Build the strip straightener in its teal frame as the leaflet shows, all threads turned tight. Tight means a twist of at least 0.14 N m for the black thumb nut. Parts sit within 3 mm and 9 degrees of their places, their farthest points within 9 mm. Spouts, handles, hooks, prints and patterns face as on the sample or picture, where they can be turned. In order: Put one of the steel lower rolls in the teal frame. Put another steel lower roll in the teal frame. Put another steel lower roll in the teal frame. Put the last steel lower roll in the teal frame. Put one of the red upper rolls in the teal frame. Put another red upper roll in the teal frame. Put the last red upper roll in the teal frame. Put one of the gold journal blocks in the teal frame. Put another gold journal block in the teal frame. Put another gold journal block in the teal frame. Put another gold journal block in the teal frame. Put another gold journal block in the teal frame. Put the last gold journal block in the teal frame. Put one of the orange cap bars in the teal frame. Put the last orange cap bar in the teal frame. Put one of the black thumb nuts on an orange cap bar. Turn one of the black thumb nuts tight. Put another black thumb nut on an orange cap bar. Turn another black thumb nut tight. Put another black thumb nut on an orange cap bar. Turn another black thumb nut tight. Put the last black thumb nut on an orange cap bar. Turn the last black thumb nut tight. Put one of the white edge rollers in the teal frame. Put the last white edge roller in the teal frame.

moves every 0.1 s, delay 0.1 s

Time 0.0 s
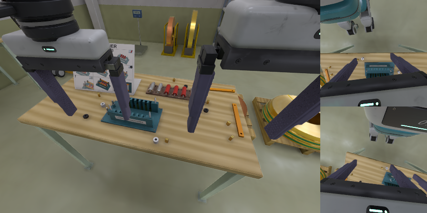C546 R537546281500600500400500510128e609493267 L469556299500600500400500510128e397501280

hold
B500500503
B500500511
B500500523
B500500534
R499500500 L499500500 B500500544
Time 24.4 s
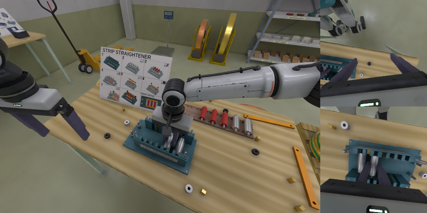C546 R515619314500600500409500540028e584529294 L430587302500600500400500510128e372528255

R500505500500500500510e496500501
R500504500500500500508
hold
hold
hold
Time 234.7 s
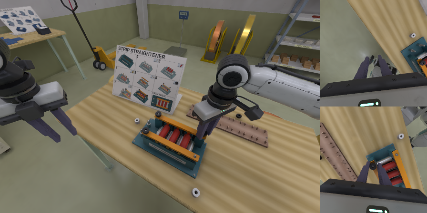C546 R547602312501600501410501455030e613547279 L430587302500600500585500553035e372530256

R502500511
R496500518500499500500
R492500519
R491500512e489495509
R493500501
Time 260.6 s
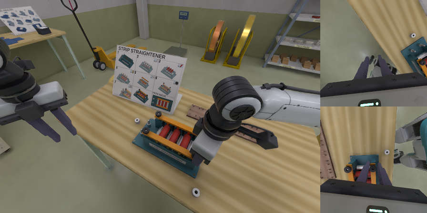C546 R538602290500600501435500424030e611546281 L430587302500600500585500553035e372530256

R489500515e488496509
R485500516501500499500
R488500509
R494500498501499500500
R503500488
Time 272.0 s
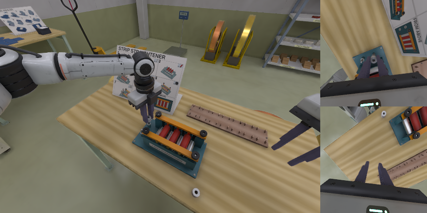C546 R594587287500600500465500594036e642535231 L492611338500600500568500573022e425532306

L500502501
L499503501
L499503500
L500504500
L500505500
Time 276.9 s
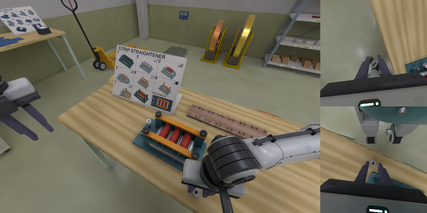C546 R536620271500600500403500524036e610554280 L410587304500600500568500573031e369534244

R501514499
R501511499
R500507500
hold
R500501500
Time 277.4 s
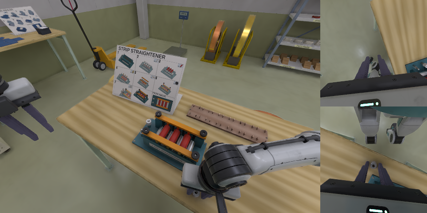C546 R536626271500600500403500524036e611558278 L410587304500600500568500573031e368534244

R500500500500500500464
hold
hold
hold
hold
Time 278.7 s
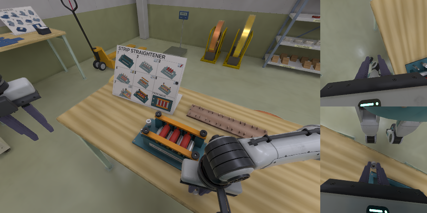C546 R534619272500600500402500521022e610555280 L410587304500600500568500573031e368534244

R474457528500485500500e474470522
R470459532500483500500
R468463535500481500500
R466472538500479500500
R463481541500478500500
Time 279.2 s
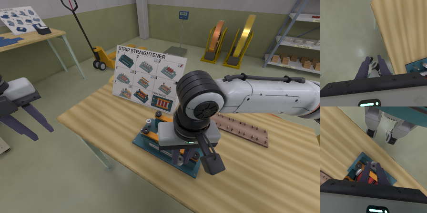C546 R519597289500600499401500490022e595541291 L410587304500600500568500573031e368534244

R461491543501477500500
R459498545502476501500
R459501545501476501500
R460502545501477501500
R464503541502478501500
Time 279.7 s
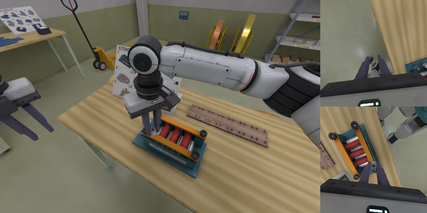C546 R497593313501600498415499447022e571536297 L410587304500600500568500573031e368534244

R469506536502481501500
R480515524502488500500
R490526513502494500500
R497533506e499513499
R500534502
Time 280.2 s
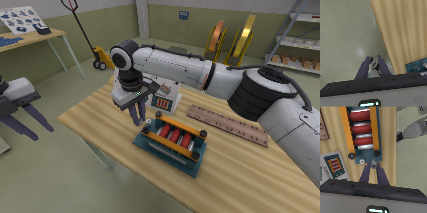C546 R485601326500600499430500428022e553538296 L410587304500600500568500573031e369534244

R501523501
R500512500
R500505500
hold
R500501500
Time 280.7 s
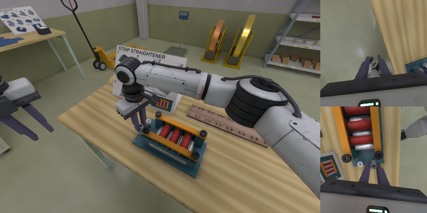C546 R485610326500600500430500428022e553543296 L410587304500600500568500573031e368534244

hold
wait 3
R500501500
R501502499
R501503499
R501503500
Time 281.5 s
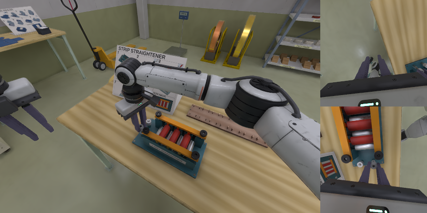C546 R485611326500600500430500428022e553543296 L410587304500600500568500573031e369534244

R500504500
R500504500
R500504500
R500505500
R500506500
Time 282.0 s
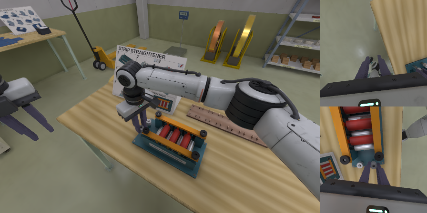C546 R485613326500600500430500428022e553544295 L410587304500600500568500573031e368534244

R500506500
R500505500
R500505500
R500505500
R500506500
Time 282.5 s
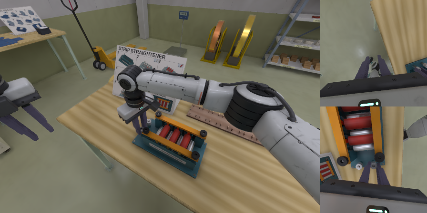C546 R485616326500600500430500428022e553546295 L410587304500600500568500573031e368534244

R500506500500500501510
R500504500
R500502500500500500500
hold
hold
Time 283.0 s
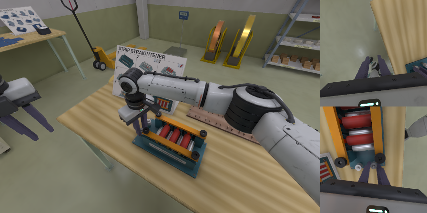C546 R485618326500600500430500428032e553547295 L410587304500600500568500573031e368534244

hold
R500497500
R500492500
R500480500
R501469500
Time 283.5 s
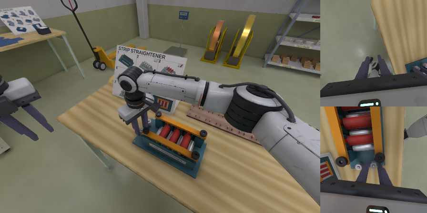C546 R485615326500600500430500428032e554547295 L410587304500600500568500573031e368534244

R502459500
R504454499500500500540e505474502
R513453497500500500540e513473502
R523455494500500500540e523477502
R533459492500500500540
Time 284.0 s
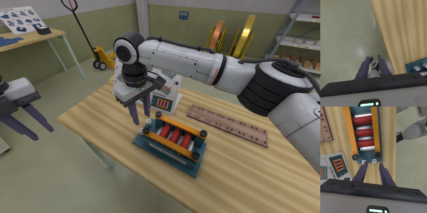C546 R489592325499600501430500428055e557535296 L410587304500600500568500573031e369534244

R539464491499500499524
R544472490499500499500e542479495
R547480489e546480492
R545489489e544488490
R539497491e537489489
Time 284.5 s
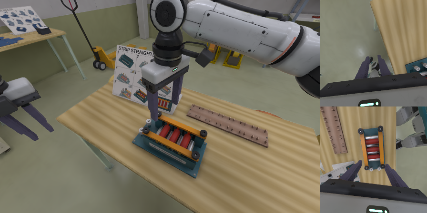C546 R512575320500600501430501428090e579524295 L410587304500600500568500573031e368534244

R526500494e525492491
R513501497e511498496
R504501499e503500499
hold
hold
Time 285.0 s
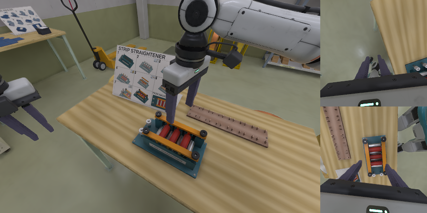C546 R522575318500600500430500428090e591522291 L410587304500600500568500573031e368534244

hold
hold
hold
hold
hold
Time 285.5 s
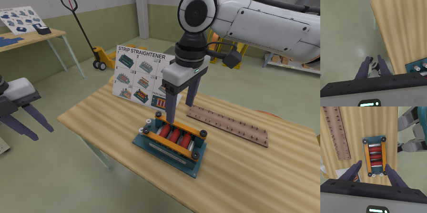C546 R522575318500600500430500428090e591522291 L410587304500600500568500573031e368534244

hold
hold
hold
hold
hold
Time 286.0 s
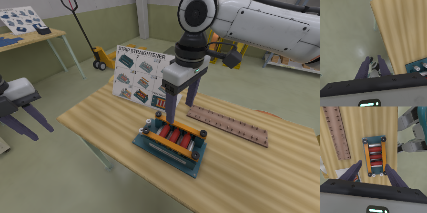C546 R522575318500600500430500428090e591522291 L410587304500600500568500573031e368534244

done
